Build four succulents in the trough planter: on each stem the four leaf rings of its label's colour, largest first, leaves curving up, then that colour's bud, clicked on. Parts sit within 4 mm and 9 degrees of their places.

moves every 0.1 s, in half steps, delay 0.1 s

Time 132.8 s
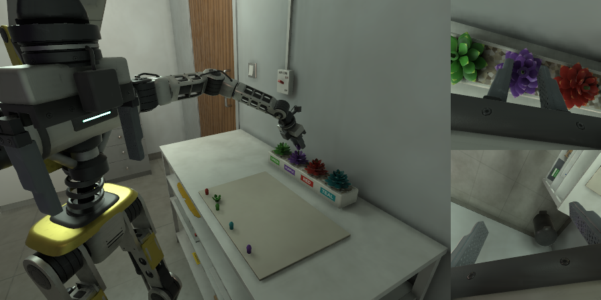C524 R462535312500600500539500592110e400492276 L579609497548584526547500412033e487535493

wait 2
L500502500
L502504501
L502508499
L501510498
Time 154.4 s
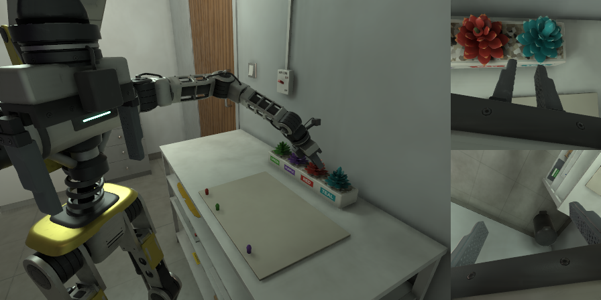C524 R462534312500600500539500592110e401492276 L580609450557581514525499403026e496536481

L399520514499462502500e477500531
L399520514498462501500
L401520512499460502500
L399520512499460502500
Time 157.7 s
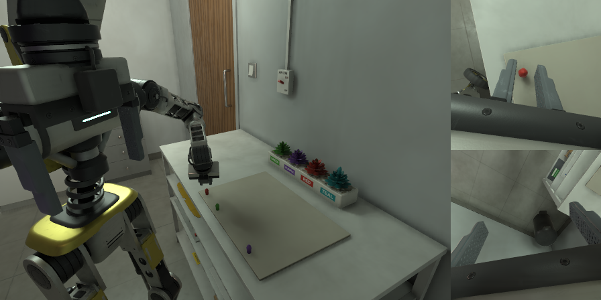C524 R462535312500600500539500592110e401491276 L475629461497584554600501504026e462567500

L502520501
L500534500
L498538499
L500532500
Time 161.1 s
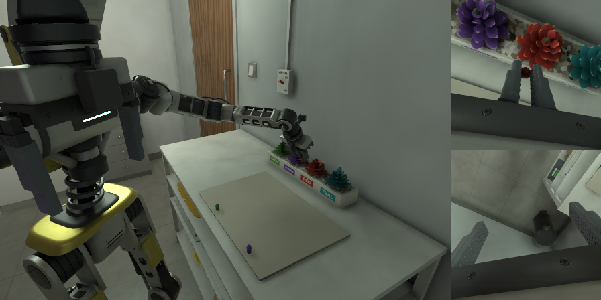C524 R462535312500600500539500592110e401491276 L578610471545584530554500416014e487562484

L537508502501512498500
L515514500
L504508499
hold
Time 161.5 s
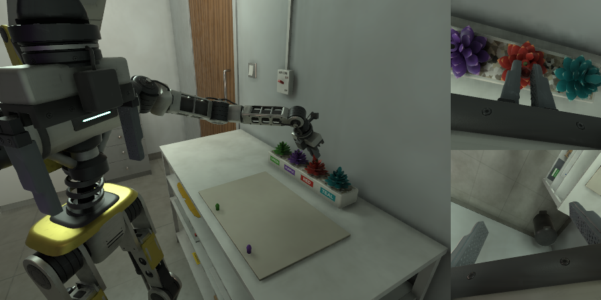C524 R462535312500600500539500592110e401491276 L588610471549584525545500411014e492562478

hold
L507500504
L514500508
L517500507
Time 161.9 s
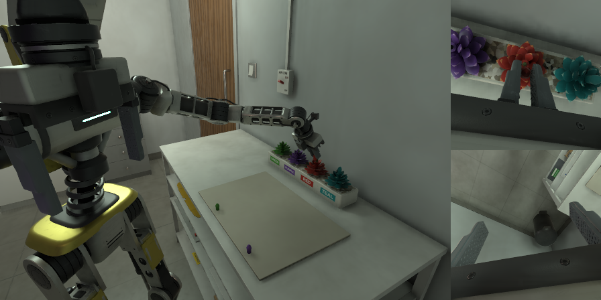C524 R462534312500600500539500592110e401491276 L589610472549584525546500411014e493561477

L513500506
L507502504
hold
L500506500
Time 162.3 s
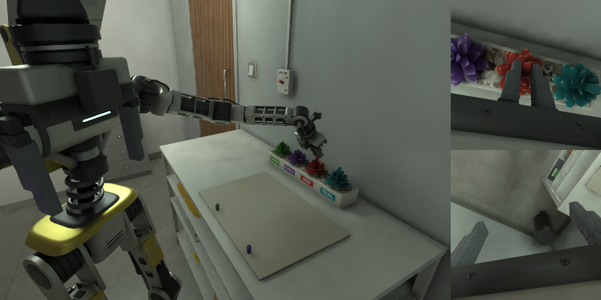C524 R462535312500600500539500592110e401491276 L591610473549584525546500411014e494561475

L500510500
L500512500
L500512500
L500516500
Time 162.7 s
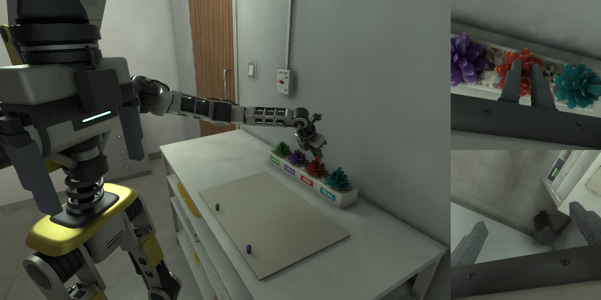C524 R462535312500600500539500592110e401491276 L591612473549584525546500411014e494562474

L500518500
L500520500
L500526500
L500526500
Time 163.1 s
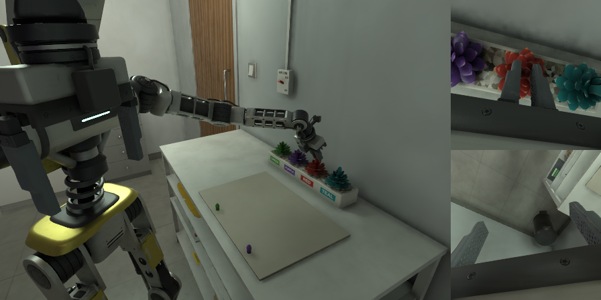C524 R461534312500600500539500592110e401491276 L591613473549583525546500411014e494562474

L500526500
hold
hold
L500514500
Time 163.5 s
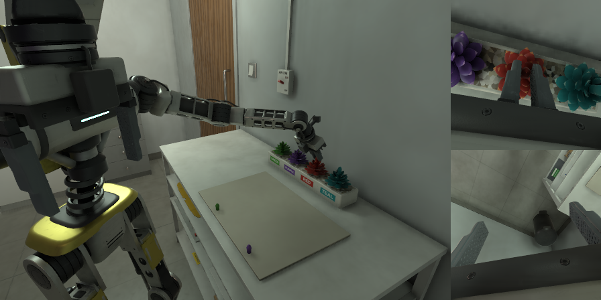C524 R461535312500600500539500592110e401491276 L591613473550583525546500411014e494563474

L500504500
L500498500
L500496500
hold
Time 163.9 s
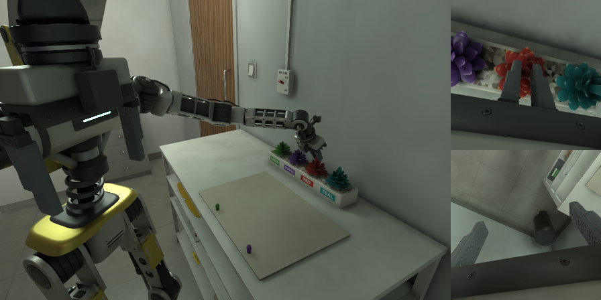C524 R462535312500600500539500592110e401492276 L591613473549584525546500411014e494562474

hold
L501496498500500500512
hold
L500496500
hold
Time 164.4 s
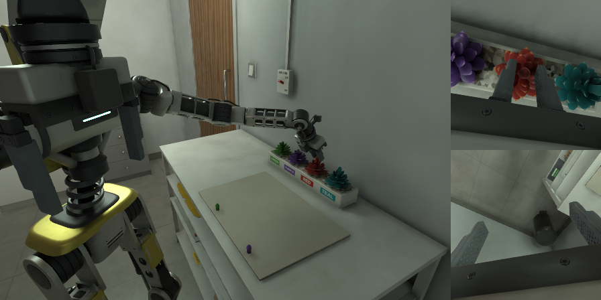C524 R462534312500600500539500592110e401491276 L591613473549584525546500411026e494562474

L498490499
L495470495
L480466476500504500500
L454482448500510500500
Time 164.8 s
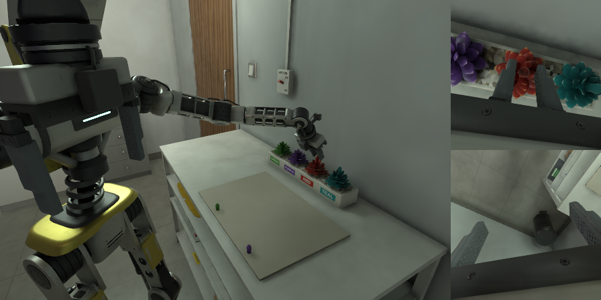C524 R462534312500600500539500592110e401491276 L591610472549584525546500411026e494561475

L433502426500516500500
L427514418499516502500
L426522415499516502500
L428524416500516500500
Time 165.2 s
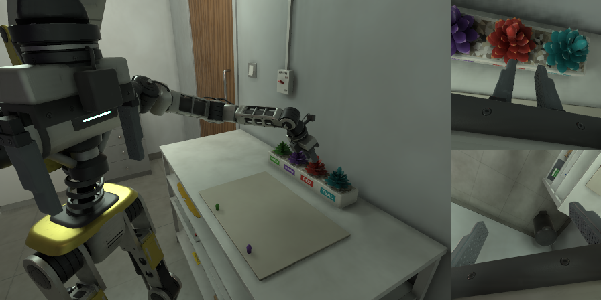C524 R462534312500600500539500592110e401491276 L579608459551584520537500407026e488562483

L426524415500516500500
L428522416499516502500
L428522416499516502500
L428522416499516502500
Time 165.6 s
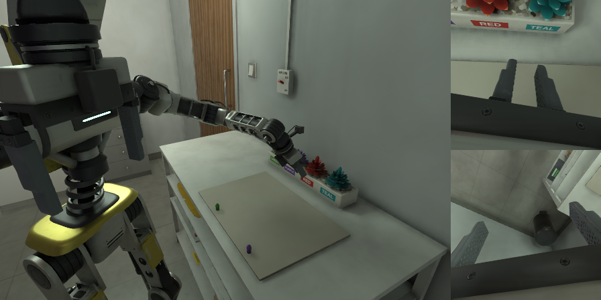C524 R462534312500600500539500592110e401491276 L563613441553584514526500403026e484565485

L426522415500516500500
L426520415500514500500
L428520416500514500500
L428520416500516500500
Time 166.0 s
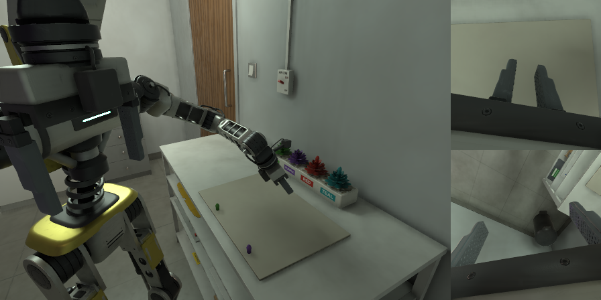C524 R462534312500600500539500592110e401491276 L545618420554584508513500401026e483573480

L426522415499516502500
L426522415499516502500
L428520416500516500500e503532453
L428520416500516500500e516516450
